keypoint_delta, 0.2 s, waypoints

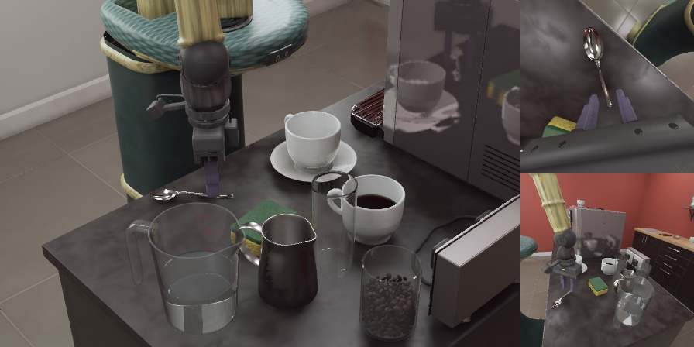R -102 784 1147, 0 100 0, -1 0 100, 32. Camera 814, -2 56 83, 100 3 0

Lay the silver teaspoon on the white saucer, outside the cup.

R501518499500499504498499495
